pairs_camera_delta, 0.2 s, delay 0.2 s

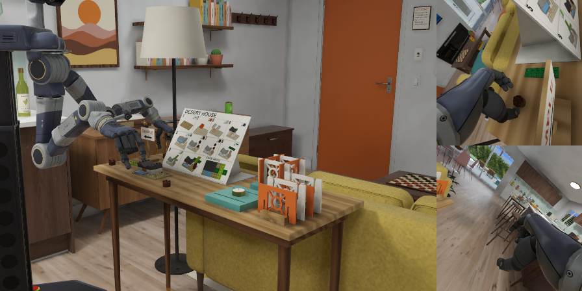R -245 45 1337, 34 93 -11, 64 -31 -70, 46, tips 15 5 123, 15 89 124, 6 43 74, -10 40 66, -21 39 59. L -265 4 2295, -1 99 13, -99 -3 10, 46, tips 15 -16 124, 24 -77 126, 6 -78 126, -10 -40 66, -21 -39 60. Base. Camera 523, 0 -98 -20

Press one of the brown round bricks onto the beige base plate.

R: position x=-10 y=+11 z=-60 rotation rx=-1.1 ry=-0.1 rz=+1.3 grip=+1 thumb thumb_x=+0 thumb_y=+0 thumb_z=+0 index index_x=-1 index_y=+0 index_z=+0 middle middle_x=+0 middle_y=+0 middle_z=+0 ring ring_x=+0 ring_y=+0 ring_z=+0 little little_x=+0 little_y=+0 little_z=+0 | L: position x=+0 y=+5 z=+1 rotation rx=+0.2 ry=-0.1 rz=-0.2 grip=-1 thumb thumb_x=+0 thumb_y=-1 thumb_z=+1 ring ring_x=+0 ring_y=-1 ring_z=-1 little little_x=+1 little_y=+0 little_z=-1 | base forward=+0 left=+0 turn_left=+0.0
